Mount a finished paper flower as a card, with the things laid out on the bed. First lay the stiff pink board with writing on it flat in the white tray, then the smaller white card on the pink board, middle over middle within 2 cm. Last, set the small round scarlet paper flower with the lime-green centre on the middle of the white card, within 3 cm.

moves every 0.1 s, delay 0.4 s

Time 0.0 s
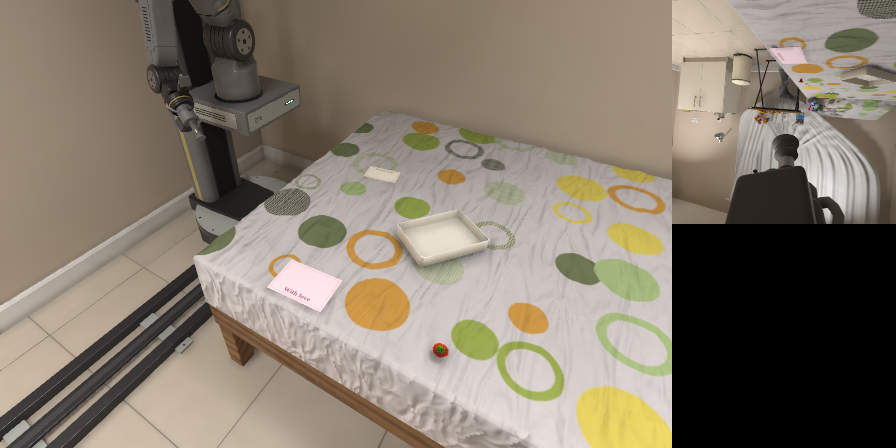C540 R412609460553554435561528574040e398498515

hold
B500497500
B500491500
B500481500
B500471501
B500463501
B499456501
B499449500
B500443501
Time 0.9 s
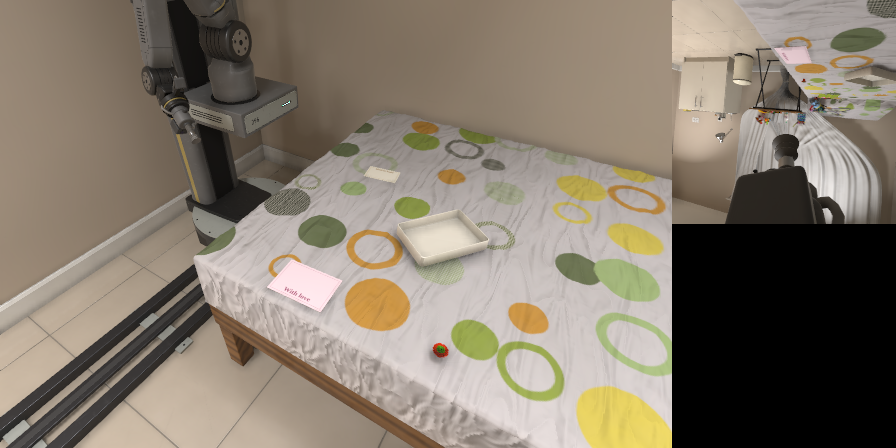C540 R409608455553554435561529574040e396498512

B500439501
B499435501
B499433501
B500433501
B499434501
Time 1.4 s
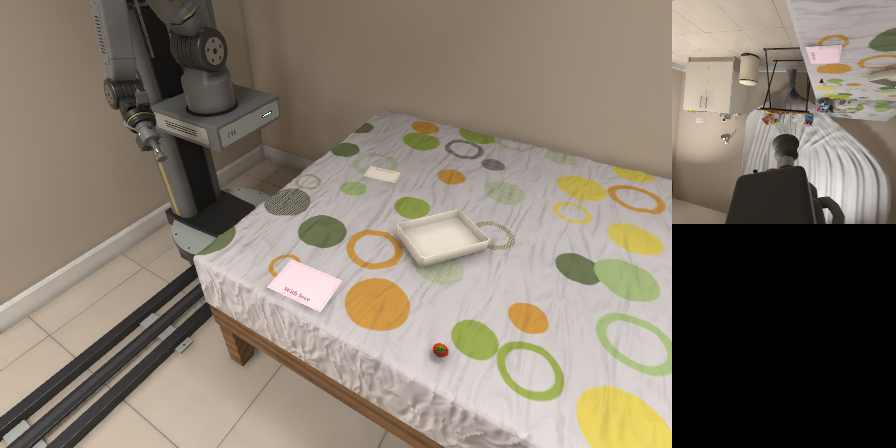C540 R395609431554554435561529574040e383498489

B499437501
B500440501
B499444501
B499449501
B500456501
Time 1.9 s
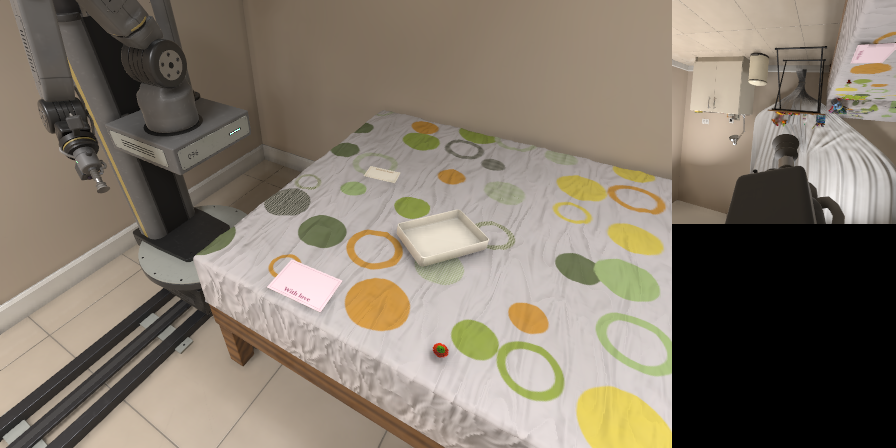C540 R378609403554554435561528574040e363498458

B499465500
B499473500
B500482500
B500491500
hold
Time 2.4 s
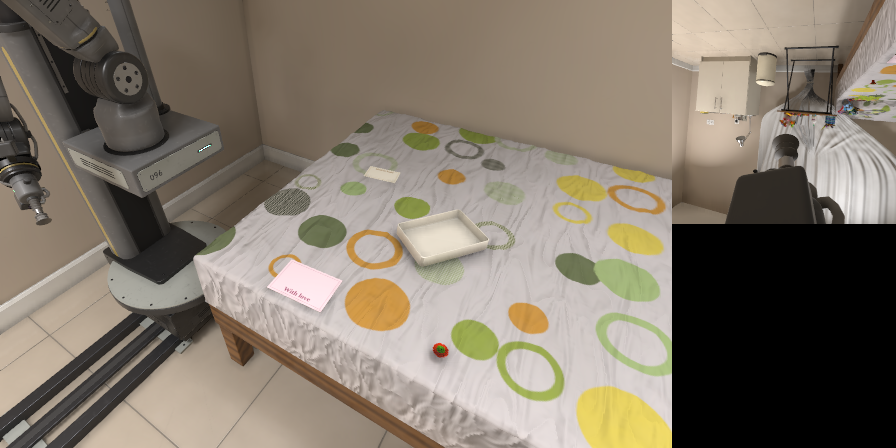C540 R361609375554554435560528574040e348498432

hold
hold
hold
hold
R501500500500499500500
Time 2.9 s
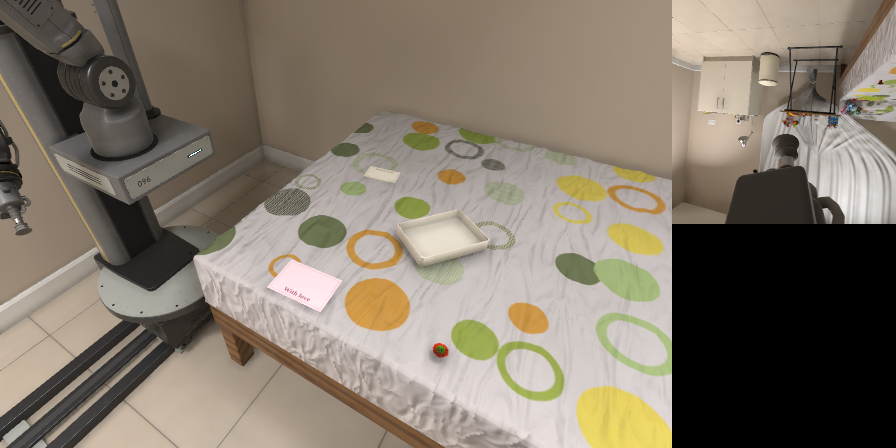C540 R358609370554554435561528574040e343498425

R505500499499495502500
R512500497496489506500
R520500496494482510500
R527500496491474513500
R534500496488467516500e516500493
R539500497485461518500e521500492
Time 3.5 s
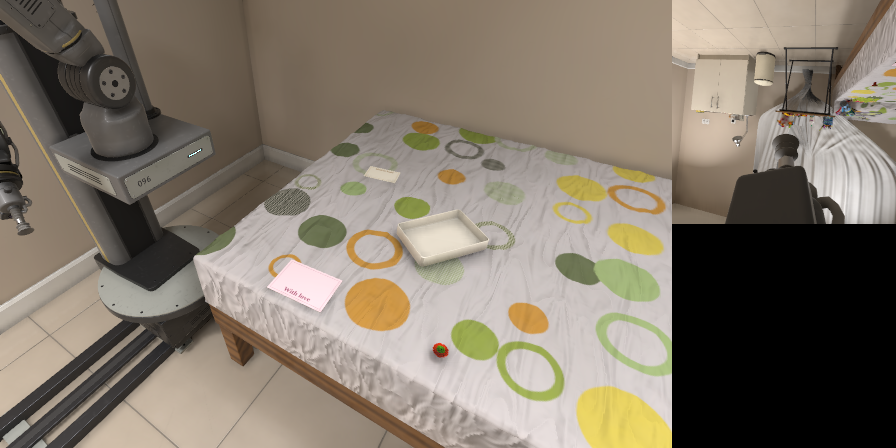C540 R360609369556554438555531577040e343498425

R544500498481455520500e523500493
R547501500477449521500e525501495
R549500501474445522500e527501496
R550499501470441521500e529500498
R551498501468438519500e530501500
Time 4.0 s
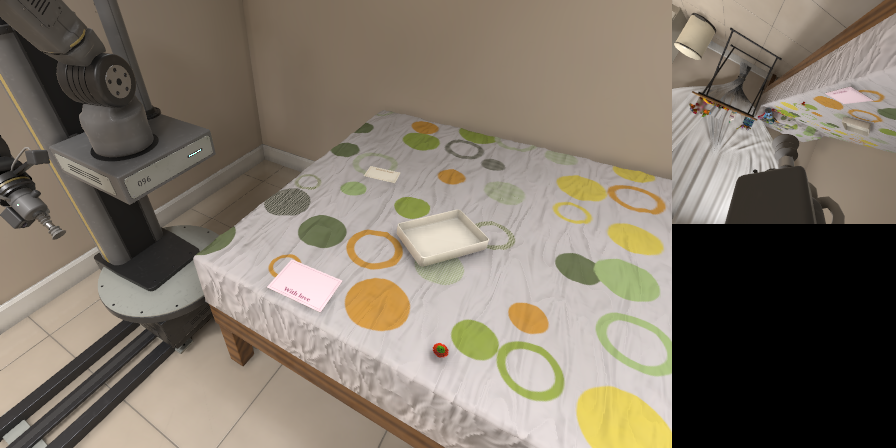C540 R375609367569560460501555584040e351499421

R553496500466436517500e531501503
R555493500465435515500e532500506
R558490500464435514500e532500508
R561486501464436512500e530500511
R562483503465438510500e527501513
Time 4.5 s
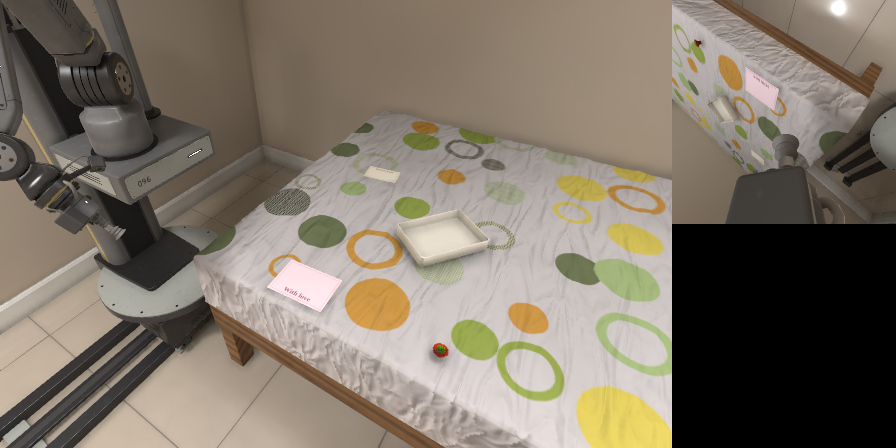C540 R406608368560580500421559483040e366499420

R563480505467442508500e525501515
R563478508469446507500e523500516
R560477512471451506500e520500516
R556477515473456504500e516500516
R549478516477463503500e513500514
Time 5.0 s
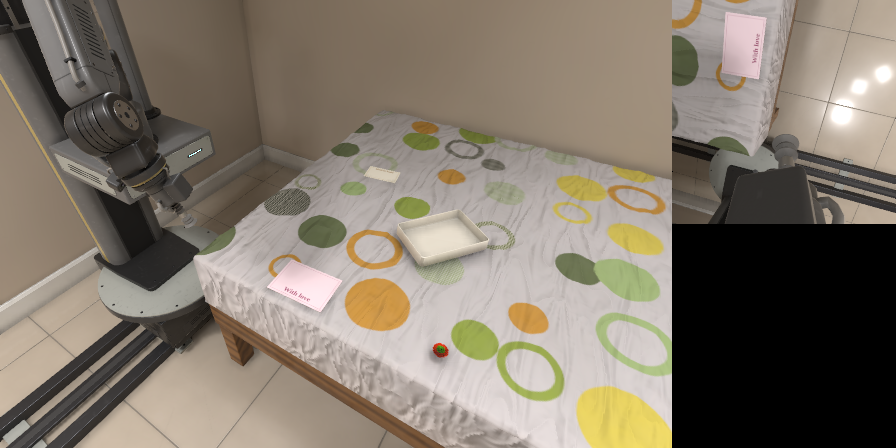C540 R436602368537593501490505401040e383499425

R541480515481470502500e510500512
R531484514485477502500
R521489510490485501500
R512494506495492500500
R504498502498497500500
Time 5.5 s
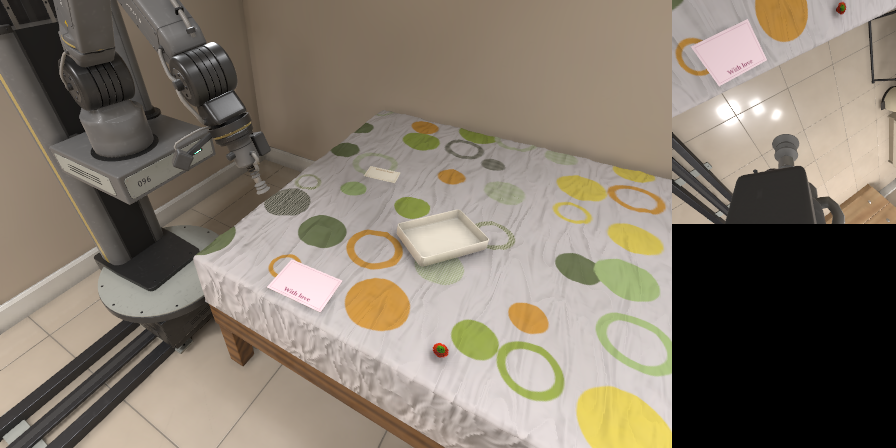C540 R468589375535592482571462442040e394500433

hold
hold
R500501500
R500503500
R500507500e500507500
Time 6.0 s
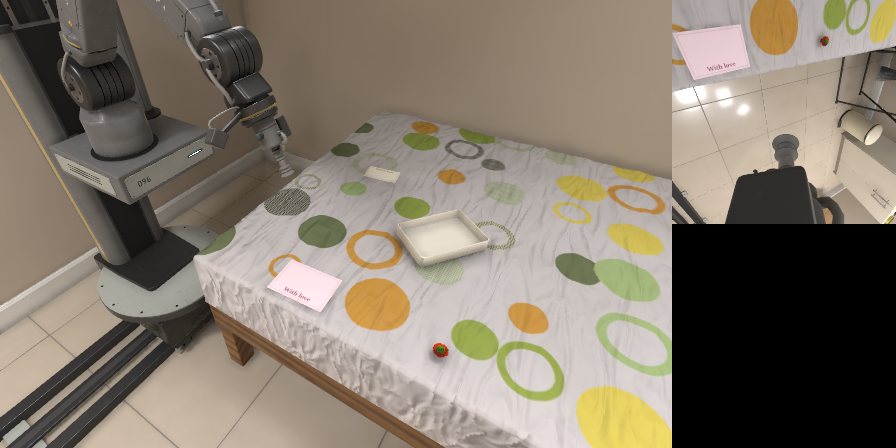C540 R479584380539589477584456470040e396500436

R500512500e500513501
R500515500e499517501
R500519500e499519500
R500523500e501521499
R500527500e502521499
R500524500e501520499
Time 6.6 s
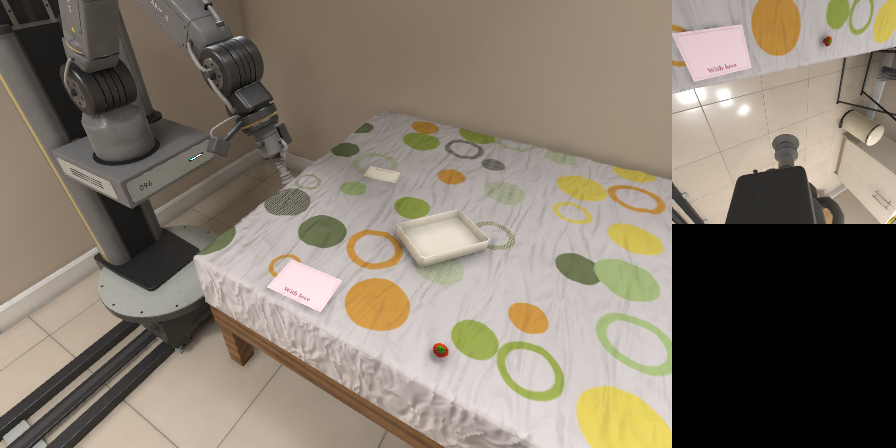C540 R479588380539589477584455469040e396503436

R500520500e500519500
R500517500e499519501
R500518500e499520501
R500520500e500520500
R500520500e500519500
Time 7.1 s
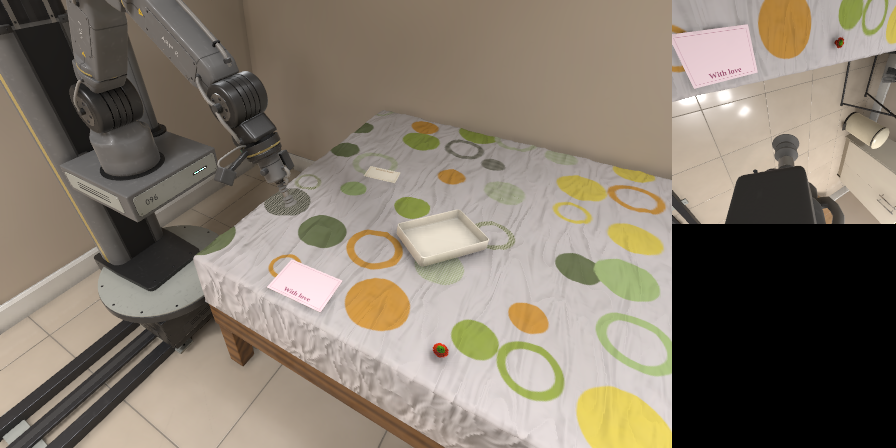C540 R479601380539589477584455469040e397514436

R500520500e500519500
R500519500e500519500
R500519500e500519500
R500518500e499519500
R500520500e500520500
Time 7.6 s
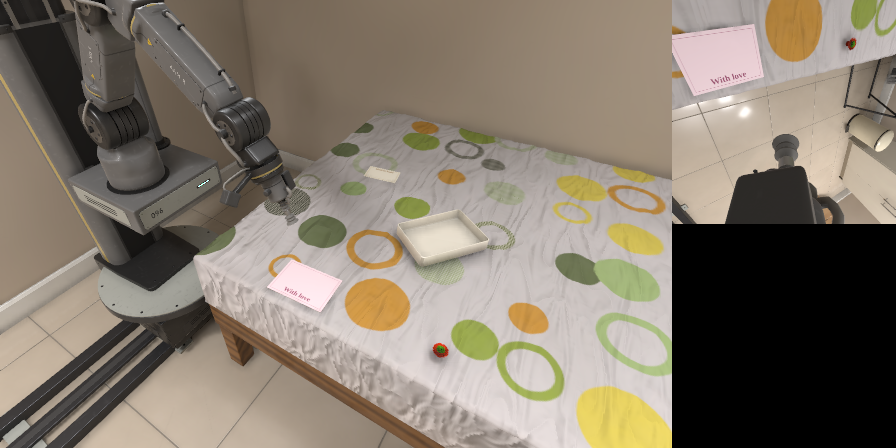C540 R479612380539589477584455469040e397525436

R500519500e500520501
R500520500e500520500
R500520500e500520500
R500520500e500520500
R500519500e500520500
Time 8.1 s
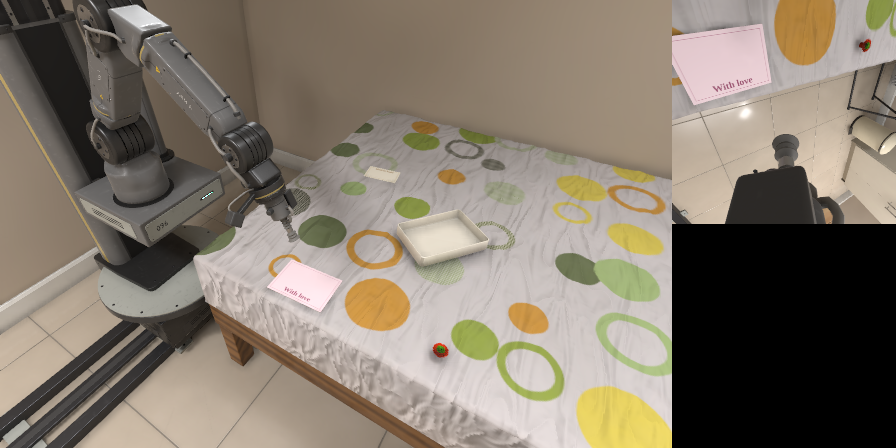C540 R479622380539589477584455469040e397536436

R500520499e500520500
R500520500e500520500
R500519500e499520500
R500520500e499520500
R500520500e500520500
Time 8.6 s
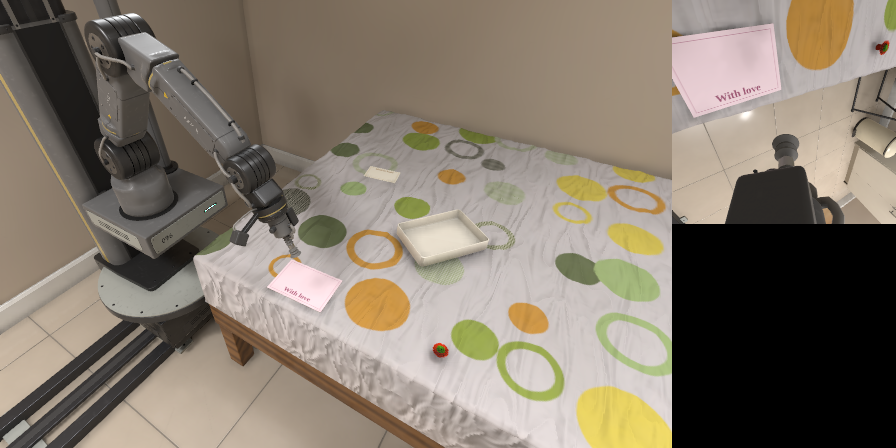C540 R479634380539589477584455469040e397547436

R500518500e499519501
R500514500e498518502
R500509500e498513502
R500504500
hold
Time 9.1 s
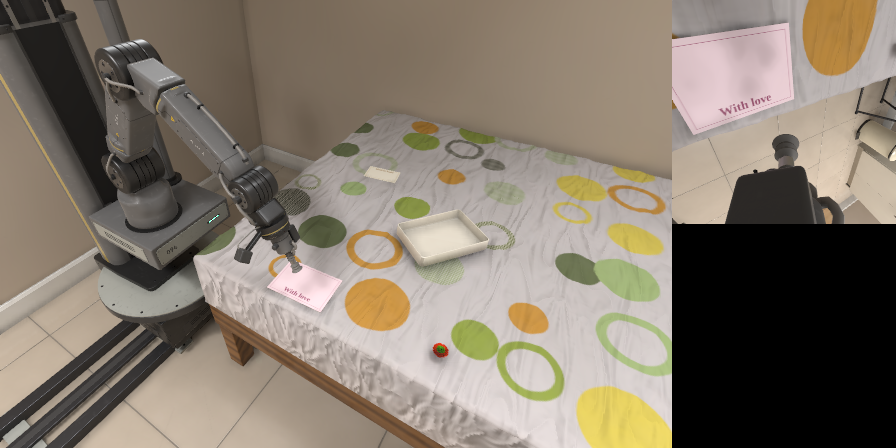C540 R479645380539589477584455469040e396558436

hold
hold
hold
R505506497502500503500
R511512493504500507500
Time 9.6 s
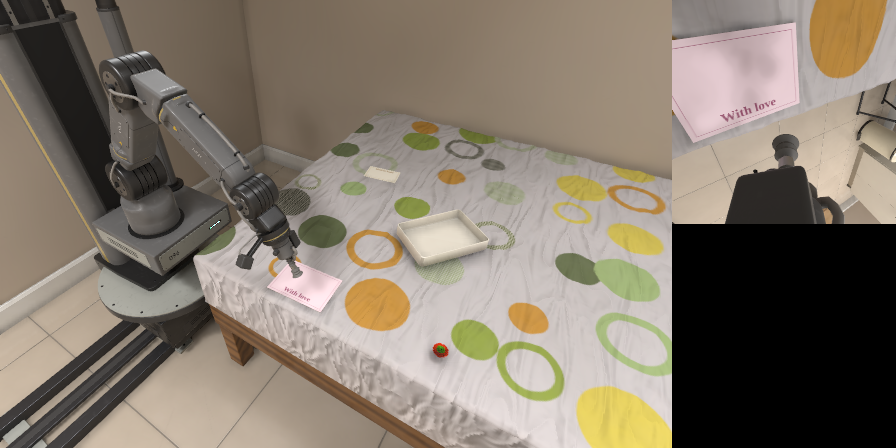C540 R479648380539589477584455469040e396564436

R514513492506500510500
R514511492507500512500
R513511492508500513500
R512512493508500513500
R510515494508500513500
R508517496508500513500
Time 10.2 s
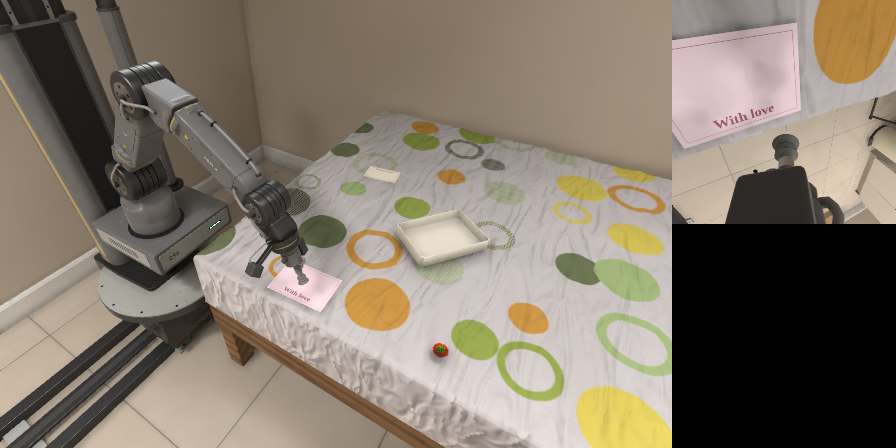C540 R483652378530594482588465467040e403569432

R505517497506500509500
R503516498503500505500
R501510499
R500504500500500501500
hold
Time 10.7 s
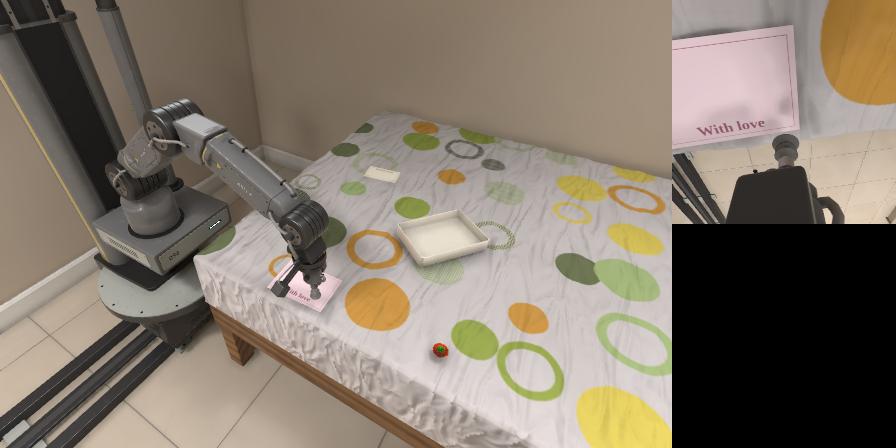C540 R489660374505600497593494464040e417586423

hold
R500504501
R500508502
R500508501501500500500
R500505500
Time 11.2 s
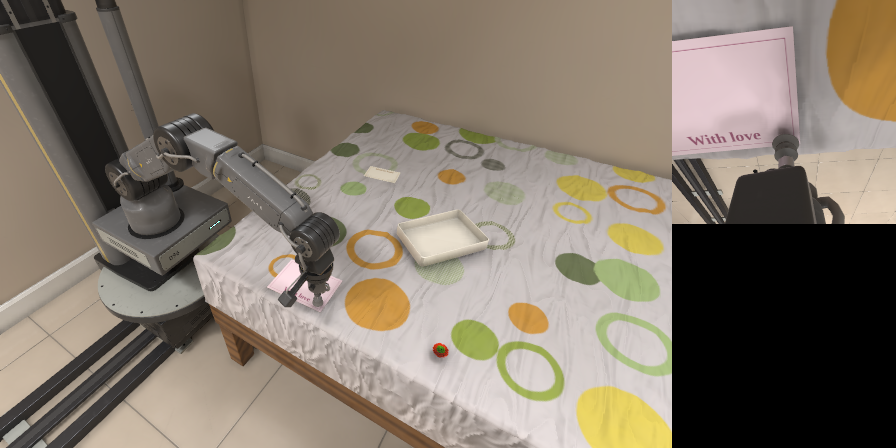C540 R489664374500600500593500464040e420591421

R500503500
R500502500
hold
R500501500500500500460
hold
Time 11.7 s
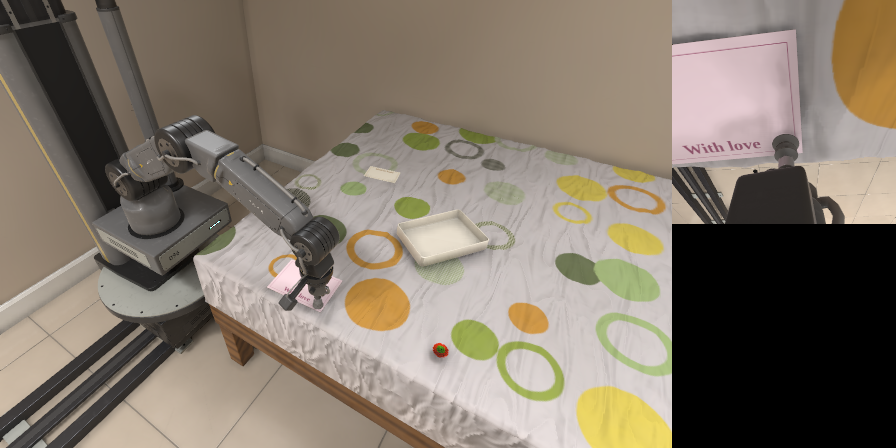C540 R489667374500600500593500464040e420592421

hold
hold
hold
hold
R500500500
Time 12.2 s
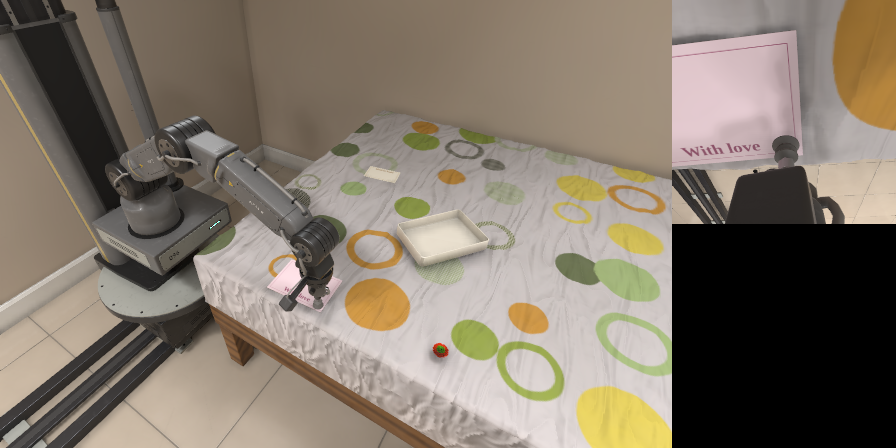C540 R489667374500600500593500464040e420592421

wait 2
R500497500
R501492499499500499500
R508484495497500496500
R515478491494501492500
R521473488492501488500
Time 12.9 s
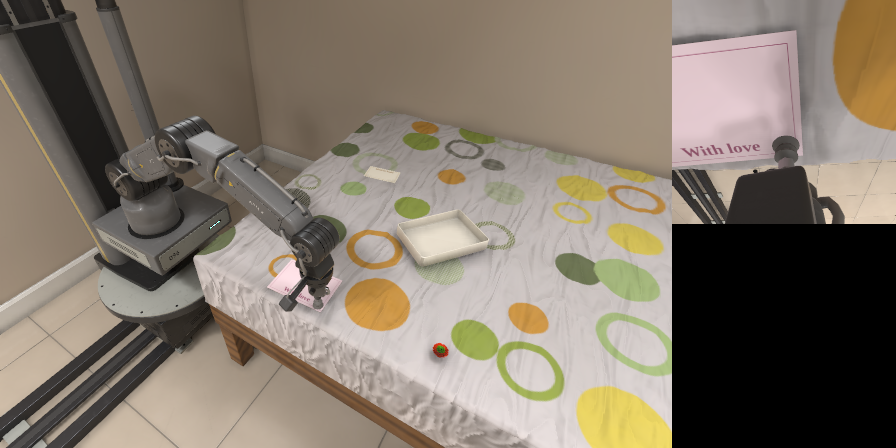C540 R489668374500600500593500464000e420592421

R525469485491501485500
R526470485490502485500
R526472485490502484500
R526475485490502484500
R526477485491502484500
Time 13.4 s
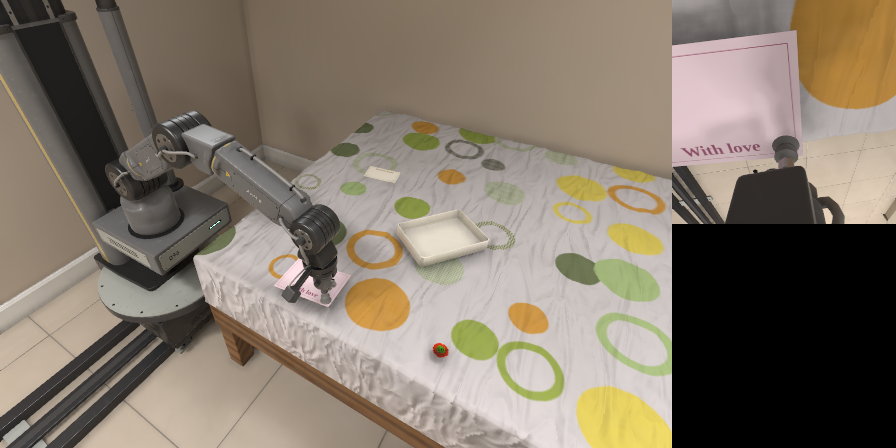C540 R495658370512599492592486463000e419589422

R526480487491502484500
R524481487491502484500
R523482488491502484500
R523483488491501483500
R522485489491501483500
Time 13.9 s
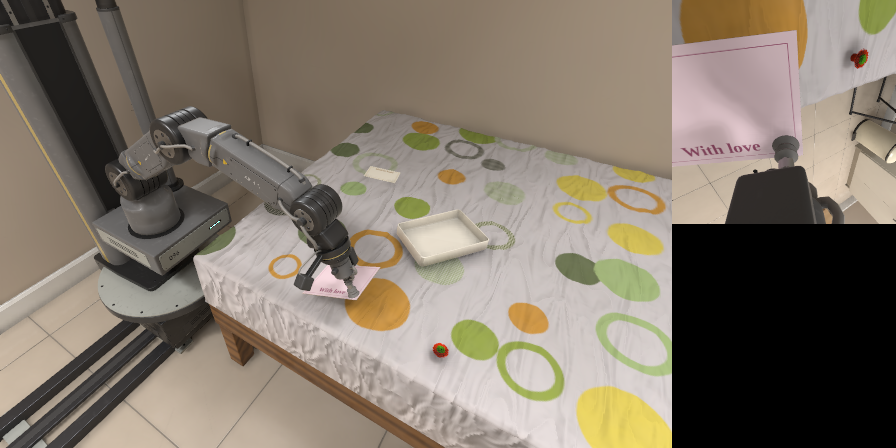C540 R510643362539588474582454466000e419588423

R521486489491501484500
R520487490491501484500
R519488491490500484500
R517490492490500484500
R516492493490500484500
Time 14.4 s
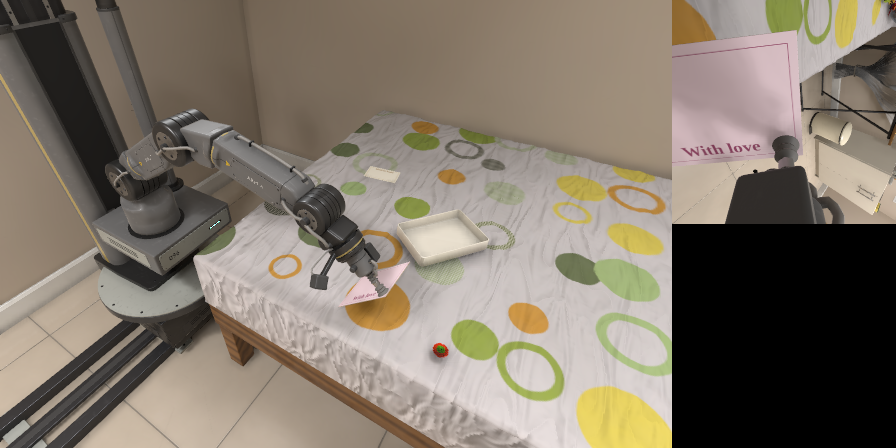C540 R523633355562567459562426473000e420589423

R515493494490500484500
R514494494490500484500
R512495495490500484500
R510497495491500485500e506518493
R506499492490503486500e508520495
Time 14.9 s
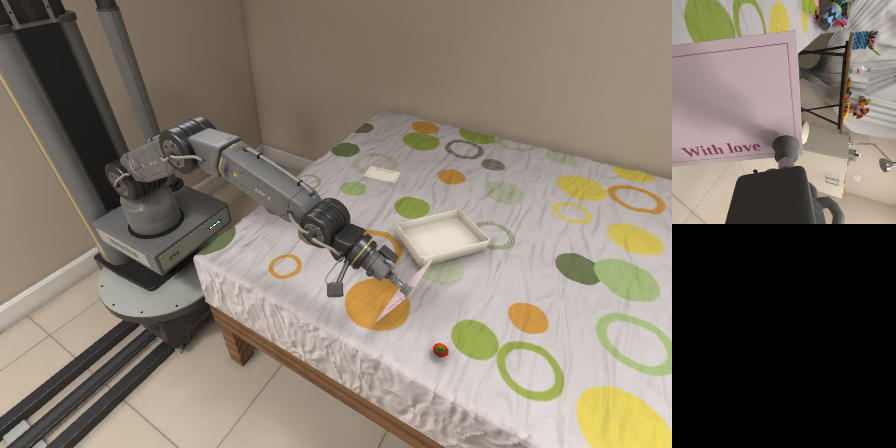C540 R533627350578537450536407489000e422593422

R501500487490507487500e511521501
R497500486490509488500
R494502485490511489500
R492503484490513491500
R492503484491514493500
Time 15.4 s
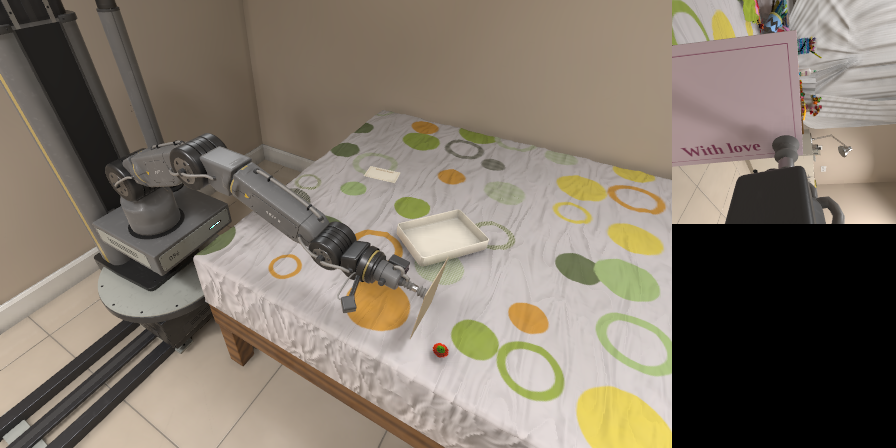C540 R539624347583507445511401504000e426603420

R494502485493513495500
R496502486496510497500
R498501492498506499500
hold
hold
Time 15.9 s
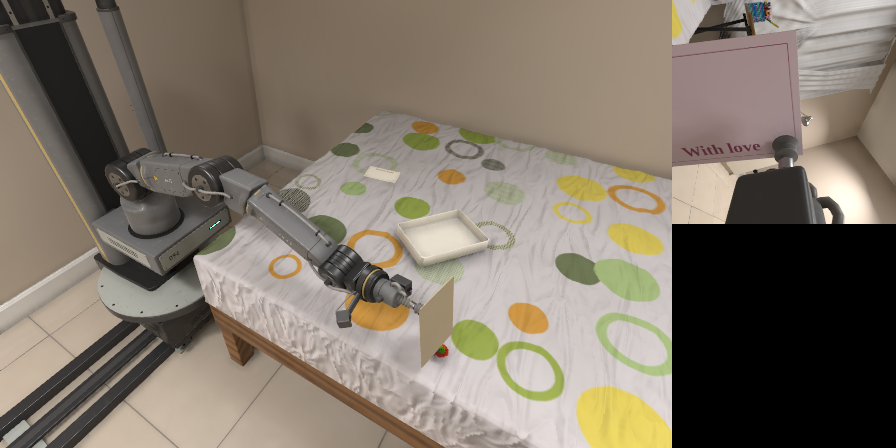C540 R536625338568477430493403525000e432616420

hold
hold
hold
hold
hold
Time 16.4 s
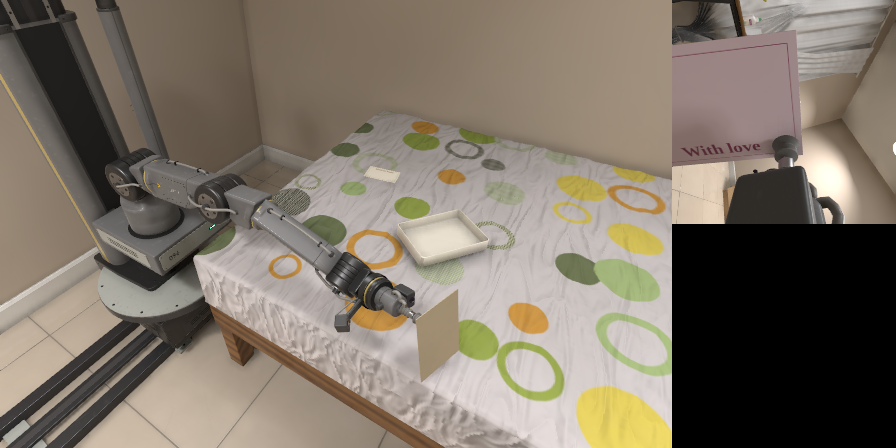C540 R535626335560473424494405530000e433626419

R502504503
R504508505
R504511505
R503512504
R501512503
R500510501
R500505500
R499504500
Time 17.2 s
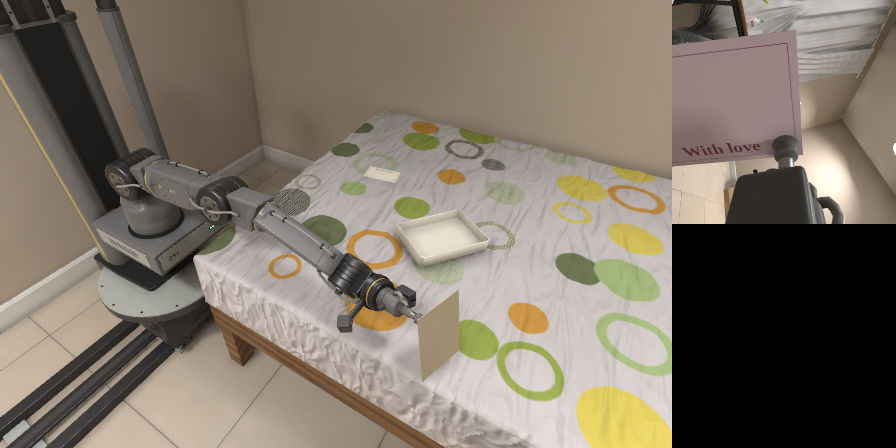C540 R537629336560473425494405530000e434628419

R498501502
R497500504
R496500506
R495500507
R494500508
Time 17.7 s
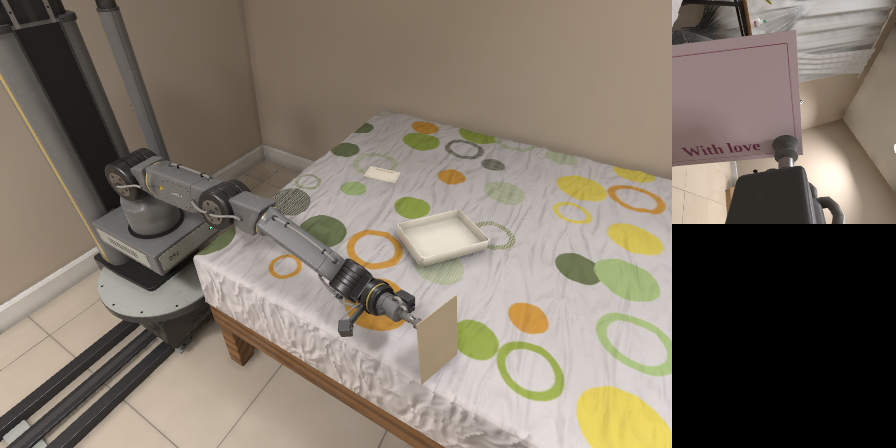C540 R537633337560473425494405529000e434630420

R492500509
R491500511
R491499512
R491499511
R491500510
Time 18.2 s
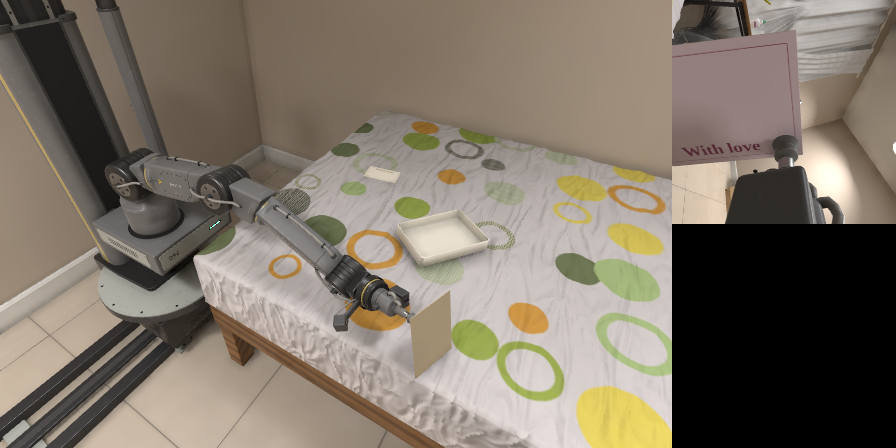C540 R534633340560473425494405529000e434621423

R492500510
R493500509
R495500506
R497500503
hold
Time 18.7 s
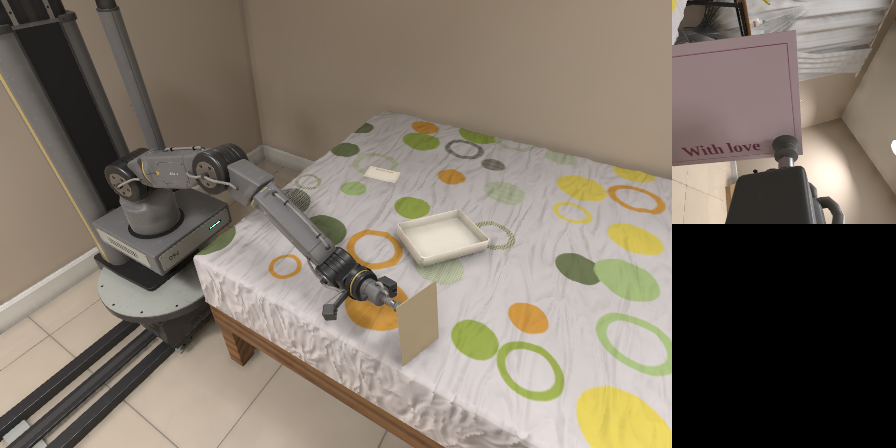C540 R529633346560473425494405529000e433609427

hold
hold
hold
R498500503
R495500506
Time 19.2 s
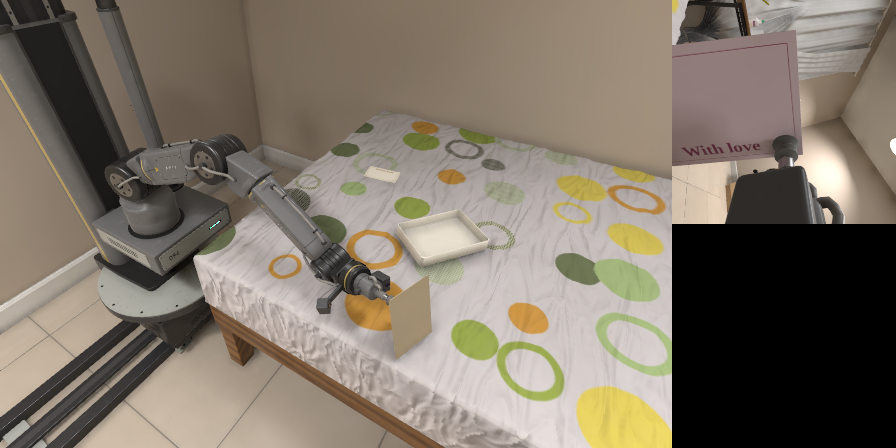C540 R527633349560473425494405530000e433605429

R493500510
R490500513
R487500516
R484499519
R483500521
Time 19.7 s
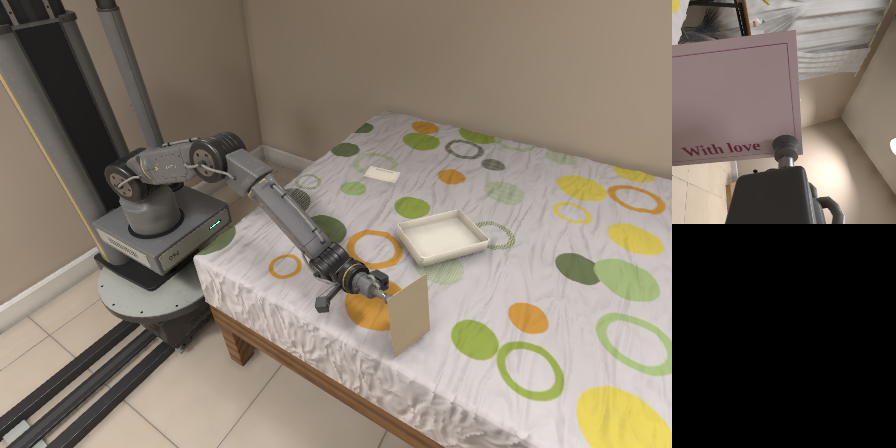C540 R526633351560473425494405529000e432604430

R483500522
R483500522
R482500522
R483500521
R484500521e491486507
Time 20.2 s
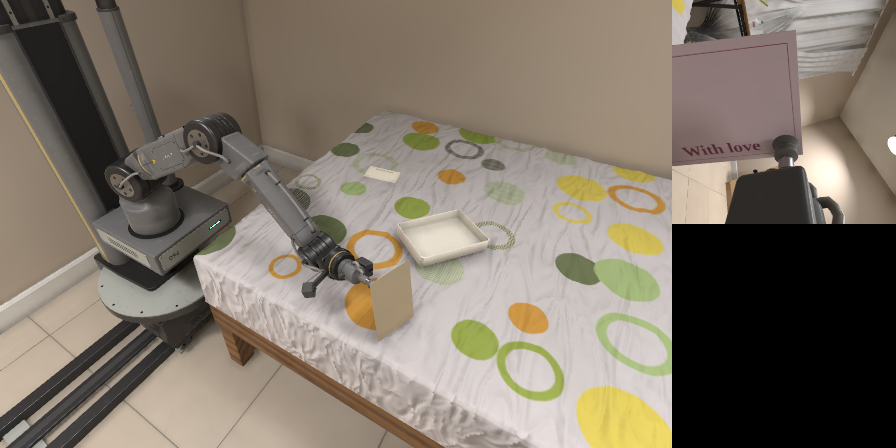C540 R518633360560473425494405529000e429594436

R485500518
R487499515
R490500513
R492500510
R495500507
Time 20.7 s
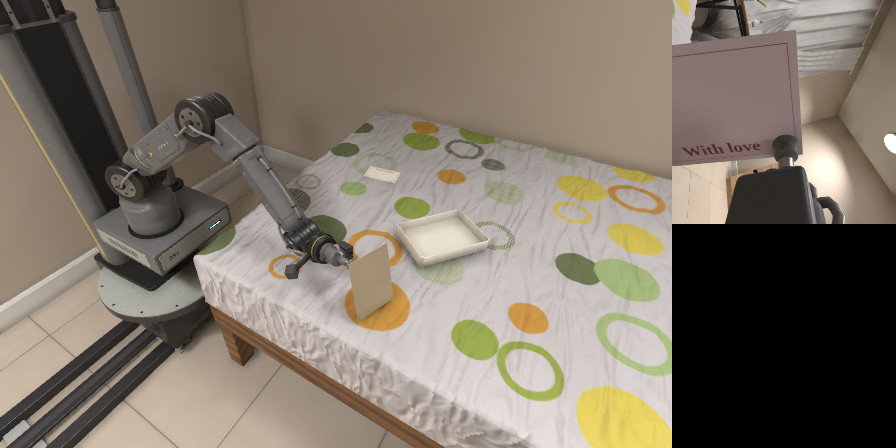C540 R508634373560473425494405529000e425585441

R498499504
R500496501
R502490498
R503482496
R502477496
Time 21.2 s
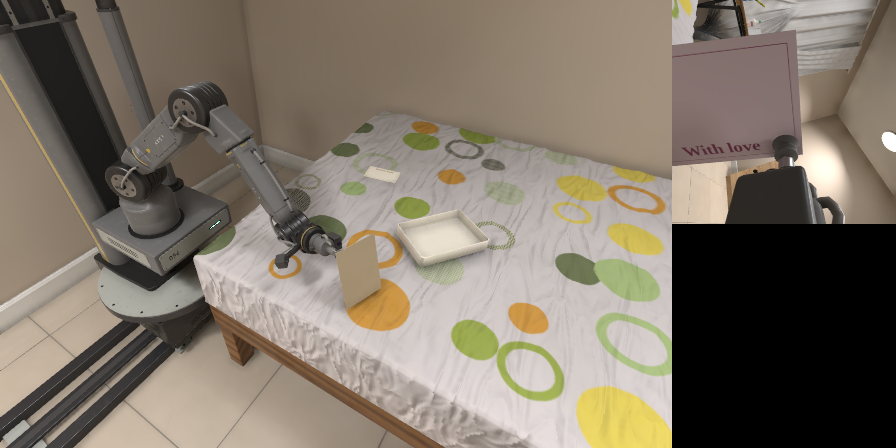C540 R503633379560473425494405530000e422581444

R501484498
hold
hold
R500500500
R500500500501499499500
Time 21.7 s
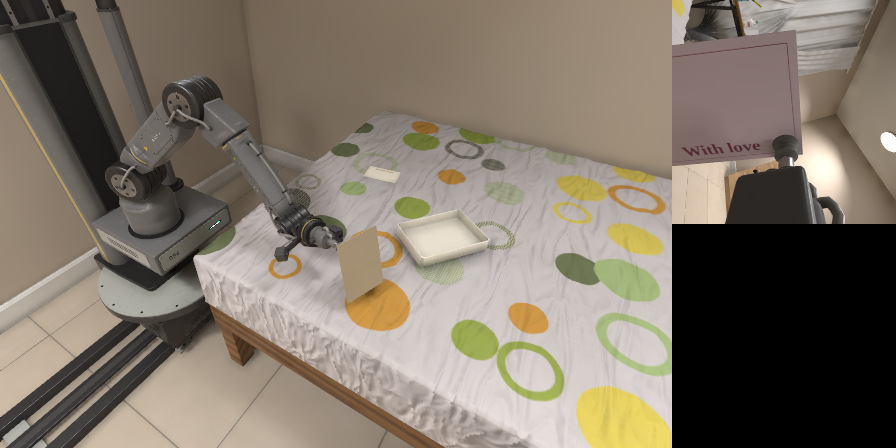C540 R503627378560473425494405530000e419578445

R501500498505498498500
R502500496510497497500
R503500497513495495500
R504500498514493494500
R506500500515493494500
R507500502515492494500
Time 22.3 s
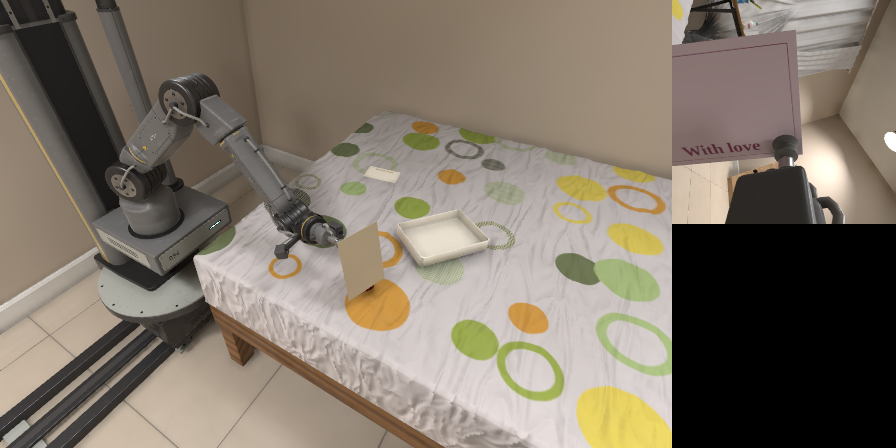C540 R504625378560474425492404526000e418577445

R507500503515492494500
R507501503515492494500
R507501503515492494500
R507501503516493494500
R507501504516493495500
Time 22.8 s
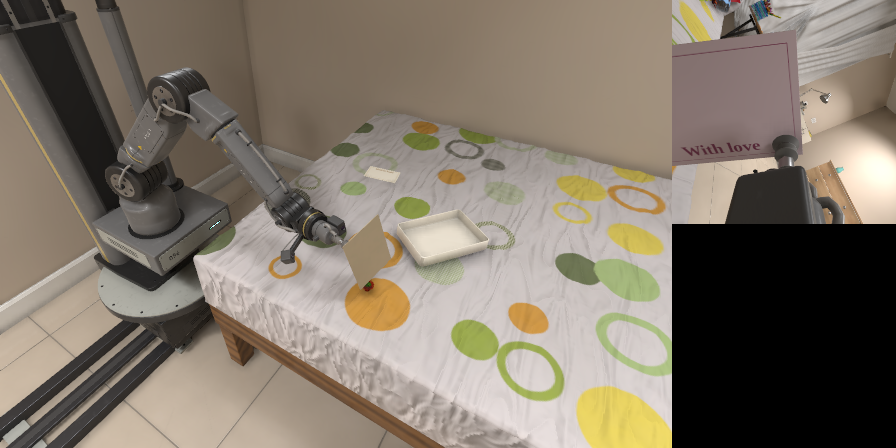C540 R506625377566486427481402501000e414574443

R507502505516493496500
R506502505516494496500
R505501504516495496500
R505502504517495496500
R505502505517495497500
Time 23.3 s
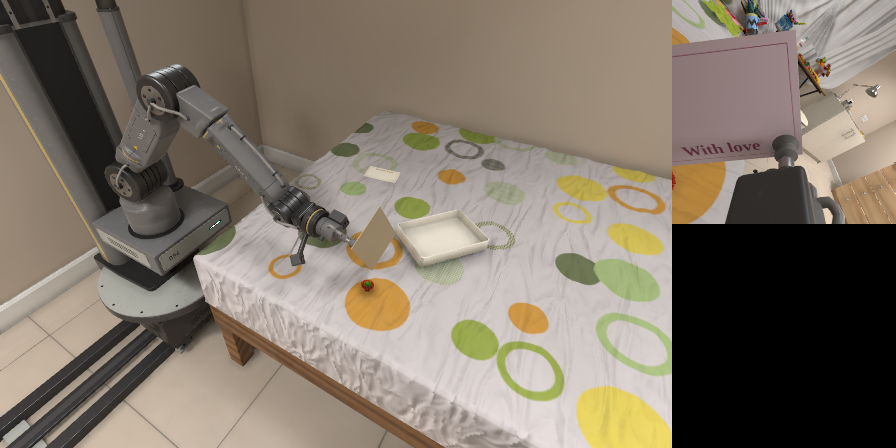C540 R511625379577500436471410466000e410571440

R505502505517495497500
R505502505517496497500
R504502505518497498500
R503502505518497499500
R503502505517497500500
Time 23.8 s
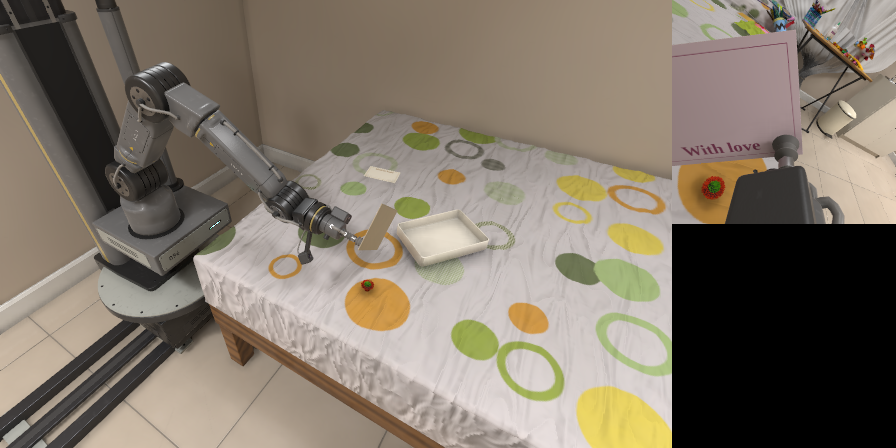C540 R514627382583513446470428437000e406570436

R503503505518498500500
R502503505518499500500
R501503505518499501500
R500503503518500502500
R500504501517502503500
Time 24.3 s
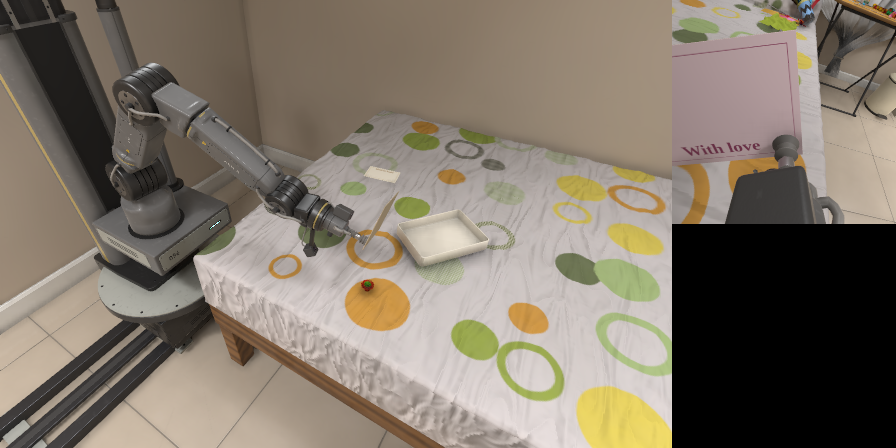C540 R516628385587527458473455415000e403569432

R499504498516504504500
R496504495516506505500
R495504493516507505500
R495505492515508506500
R495505492514509506500
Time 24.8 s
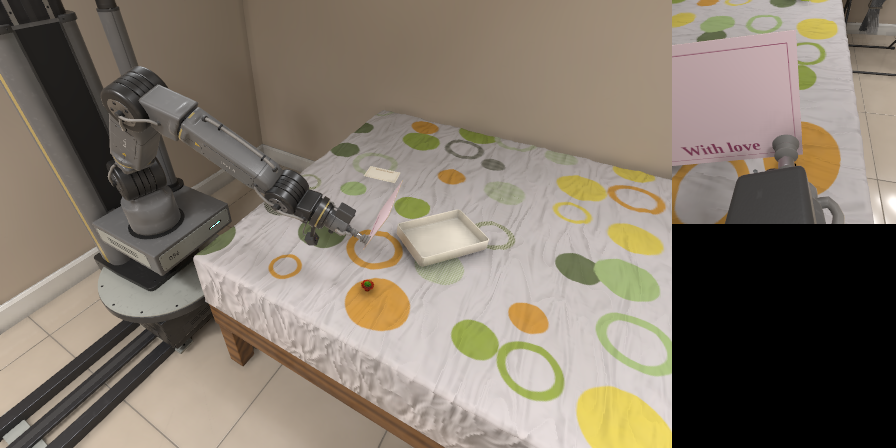C540 R516629387586542469473486405000e400570427

R494504492513509506500
R493504491513510507500
R494504492513511507500
R494504492513511506500
R493504490511511507500
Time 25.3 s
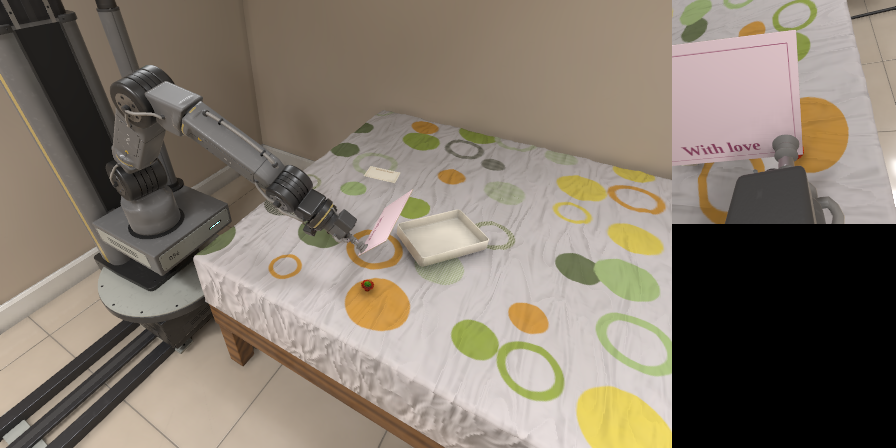C540 R514632383577557473461508408000e403570431

R491505487509512508500
R491506486508514508500
R491505486508515508500
R491505488508514508500
R492505491507512506500
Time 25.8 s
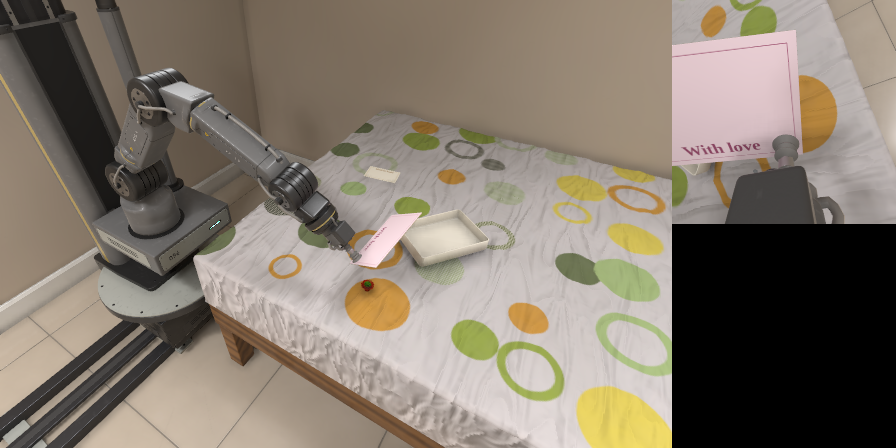C540 R511634378564573475442524422000e408572435

R495505494507509504500
R497502497504505503500
R499501499501502501500
R500500500
hold
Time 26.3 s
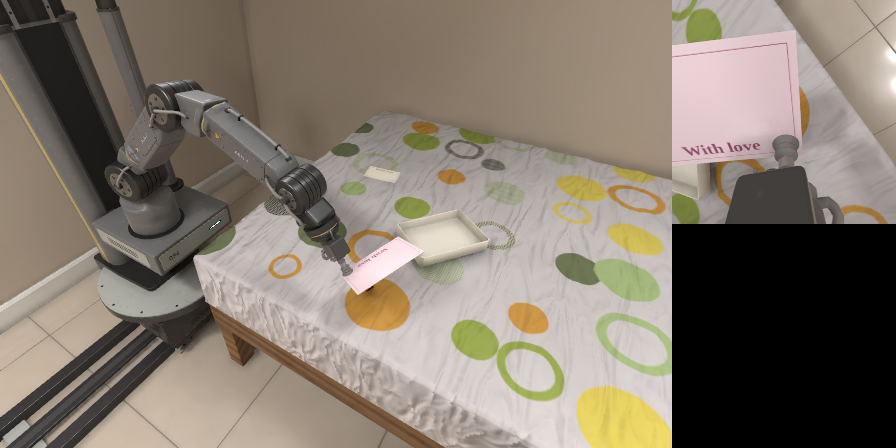C540 R506637372545585473421524444000e415577435

B500501500
B500507500
B500517500
B501528501
B501539501
